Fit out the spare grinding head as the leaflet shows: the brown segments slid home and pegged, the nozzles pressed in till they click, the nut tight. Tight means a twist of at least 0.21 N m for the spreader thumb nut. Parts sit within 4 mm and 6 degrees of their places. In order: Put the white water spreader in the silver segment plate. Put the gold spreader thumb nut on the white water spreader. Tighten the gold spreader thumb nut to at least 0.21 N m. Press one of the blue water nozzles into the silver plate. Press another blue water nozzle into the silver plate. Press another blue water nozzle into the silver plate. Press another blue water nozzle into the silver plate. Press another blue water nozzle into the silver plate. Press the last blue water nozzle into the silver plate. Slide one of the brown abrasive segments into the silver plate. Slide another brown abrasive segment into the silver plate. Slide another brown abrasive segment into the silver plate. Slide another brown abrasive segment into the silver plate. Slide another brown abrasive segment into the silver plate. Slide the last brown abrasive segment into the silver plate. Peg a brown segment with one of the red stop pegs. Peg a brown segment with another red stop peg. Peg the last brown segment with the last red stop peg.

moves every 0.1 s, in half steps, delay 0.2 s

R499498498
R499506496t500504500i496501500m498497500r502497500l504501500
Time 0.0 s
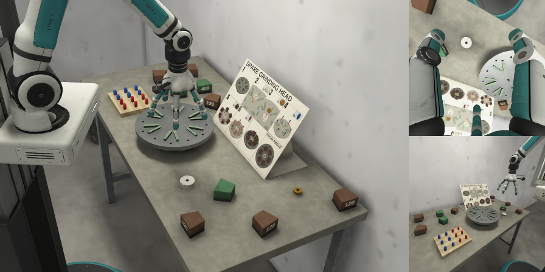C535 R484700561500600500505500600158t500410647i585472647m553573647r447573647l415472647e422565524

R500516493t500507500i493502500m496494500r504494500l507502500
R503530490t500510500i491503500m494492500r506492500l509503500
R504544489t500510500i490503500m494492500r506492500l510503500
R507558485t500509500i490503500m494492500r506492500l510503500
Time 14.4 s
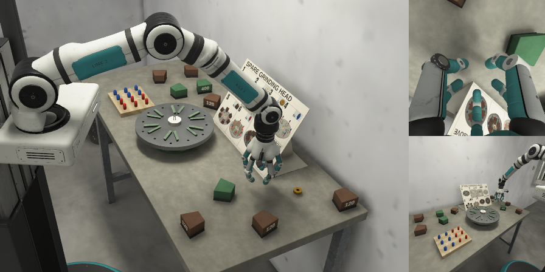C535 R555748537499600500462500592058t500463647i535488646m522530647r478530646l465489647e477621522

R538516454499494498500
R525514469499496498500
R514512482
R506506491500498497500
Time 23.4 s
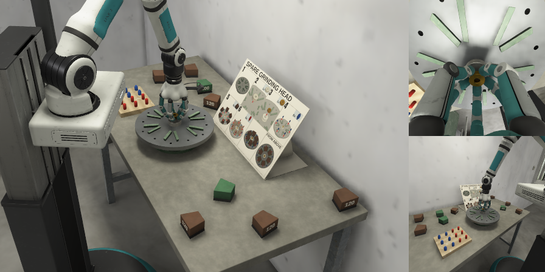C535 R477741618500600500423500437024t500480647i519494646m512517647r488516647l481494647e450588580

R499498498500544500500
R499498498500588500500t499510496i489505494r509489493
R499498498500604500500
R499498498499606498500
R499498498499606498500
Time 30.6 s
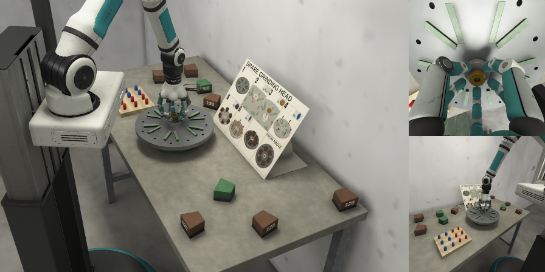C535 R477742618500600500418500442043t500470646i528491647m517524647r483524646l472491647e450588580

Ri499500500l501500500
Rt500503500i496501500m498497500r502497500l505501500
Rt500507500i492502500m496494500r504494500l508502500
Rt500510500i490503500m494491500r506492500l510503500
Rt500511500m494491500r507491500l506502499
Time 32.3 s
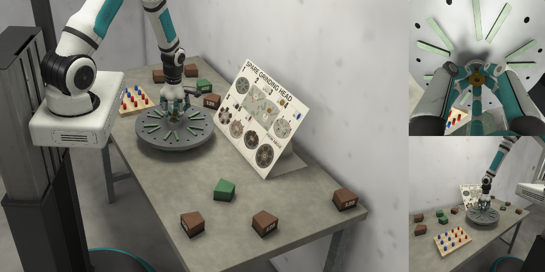C535 R477742618500600500401500487025t500479647i519493647m513516647r488517647l481494647e450588580

R499498498500606500500m491490493
R499498498500606500500
R499498498500606500500r507490494l513502494
R499498498500606500500
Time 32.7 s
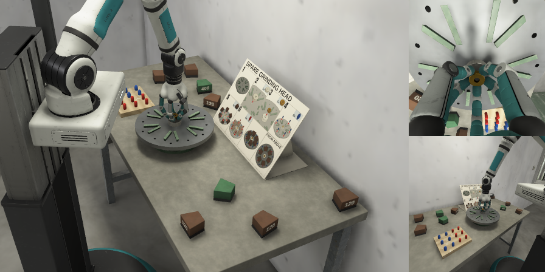C535 R477742618500600500421500561025t500479646i519494647m512516647r488516646l481494647e450588580

R499498498500606500500
R499498498500604500500
R499498498500604500500
R499498498500606500500
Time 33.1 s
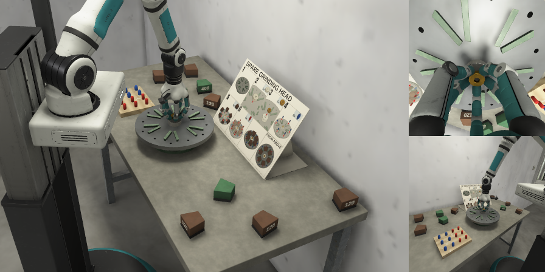C535 R477742618500600500488500599025t500479646i519494647m512516647r488516646l481494647e450588580

R499498498500606500500
R498498497500606500500
R498498497500606500500
R499498498500606500500
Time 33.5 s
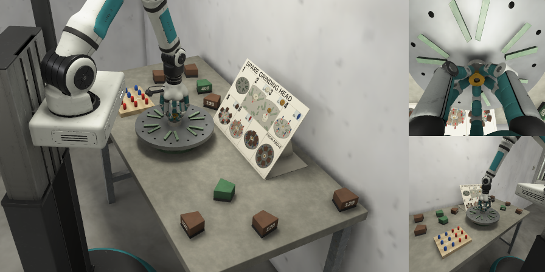C535 R477742618500600500562500578025t500479646i519494647m512516647r488516646l481494647e450588580

R499498498500606500500
R499498498500604500500
R499498498500604500500
R497498500502606499500
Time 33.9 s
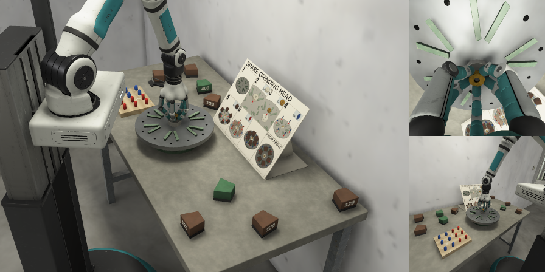C535 R477742618500600500599501511025t500479646i519494647m512516647r488516646l481494647e450588580

R497498500502606499500
R499498498500606500500
R499498498500606500500i488503494r508490493l514502493
R499498498500606500500
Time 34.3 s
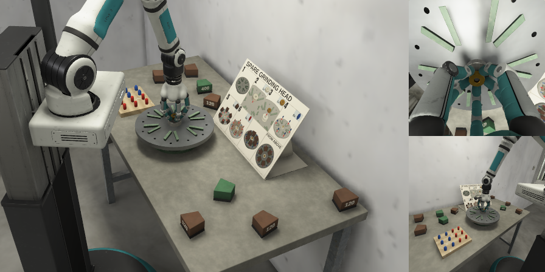C535 R477742618500600500571500429025t500479646i519494647m512516647r488516646l481494647e450588580

R499498498500604500500
R499498498500604500500
R497498500502606499500
R497498500502590499500
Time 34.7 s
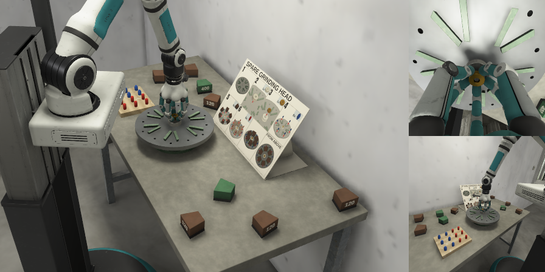C535 R477742618500600500510500401025t500479646i519494647m512516647r488516646l481494647e450589580

R499498498500548500500
R499498498500514500500
Rt500507496i490503495m492491494r507492495l512502494
Rt500506497i491502496m493493495r506494496l510501495
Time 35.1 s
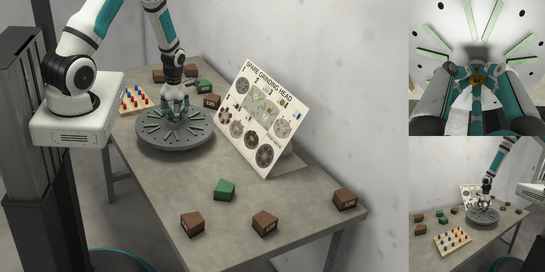C535 R477742618500600500460500408025t500479646i519494647m512516647r488516646l481494647e450588580

Rt500504499i495501498m496496498r504496498l506501498
Rt500501500i499500500m499499500r501499500l501500500
Rt500500499i500500499m501500500r499500500l499500500
R499498498500498500500t500499499i500500499r500500499
Ri501500499m500500499r500500499
Rt500499500m500501499r500501499l499499499
R499498498500482500500t500496500i504498500m502503499r498503499l496498499
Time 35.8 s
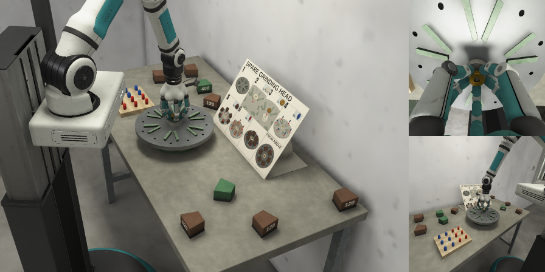C535 R477742618500600500460500408028t500478646i521493647m513518647r487517647l479493647e450588580

R499498498500442500500t500493500i507497500m505507499r495507500l491497499
R499498498500410500500i506498500m504506500l493498500
R498498497500398500500m503504501r497504501
R498498497500396500500
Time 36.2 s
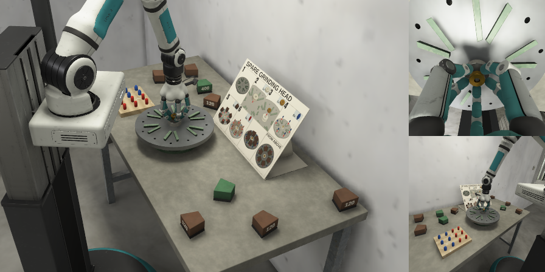C535 R477742618500600500479500402035t500474646i524492646m515520646r485520646l476492646e450588580

R499498498500396500500
R499498498500396500500
R499498498500396500500
R499498498500396500500
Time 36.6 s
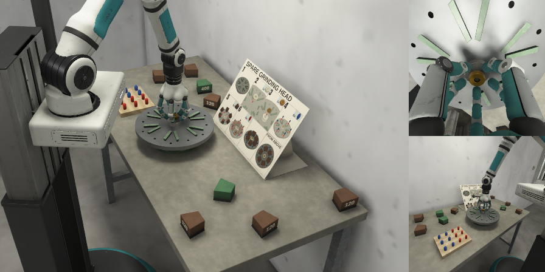C535 R477742618500600500553500415044t500471646i528491646m518524647r482524647l472491646e450588580

R499498498500396500500
R499498498501398502500
R499498498501398502500
R499498498500396500500
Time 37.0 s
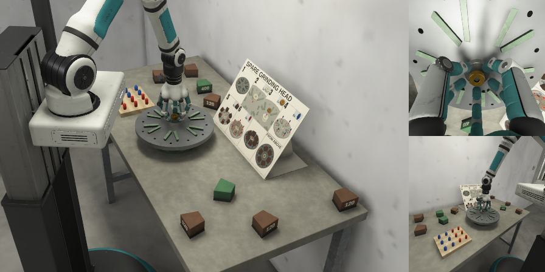C535 R477742618500600500597500478044t500471646i528491646m518524647r482524647l472491646e450588580

R499500498502396499500
R499498498500396500500
R498498497500396500500
R499498498500396500500
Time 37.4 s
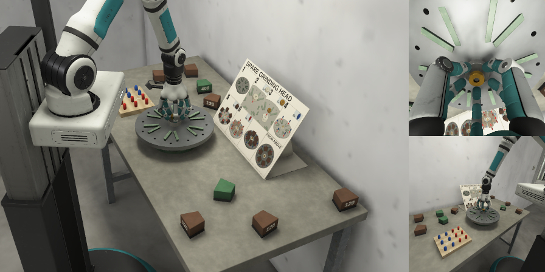C535 R477742618500600500585500552044t500471646i528491646m518524647r482524647l472491646e450589580

R499498498500396500500
R499498498500396500500
R499498498500396500500
R499498498500396500500
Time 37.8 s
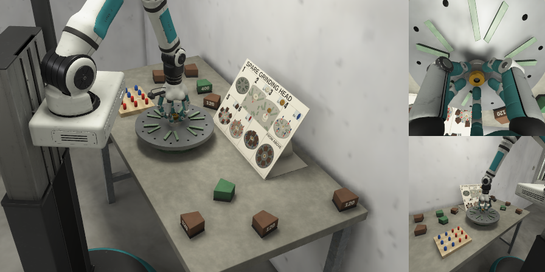C535 R477742618499600499524501597044t500471646i528491646m518524647r482524647l472491646e450589580

R499498498502396499500
R499498498502396499500
R498498497500396500500
R498498497500396500500
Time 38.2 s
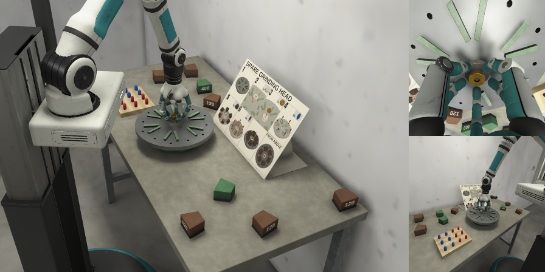C535 R477742618500600500448500586044t500471646i528491646m518524647r482524647l472491646e450589580

R499498498500398500500
R499498498500398500500
R499498498500396500500
R499498498500396500500
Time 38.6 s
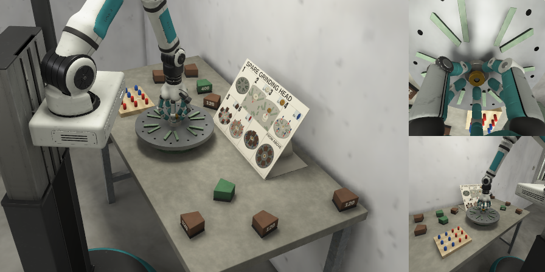C535 R477742618500600500403500525044t500471646i528491646m518524647r482524647l472491646e450588580

R499498498502396499500
R499498498502420499500
R498498497500460500500
hold
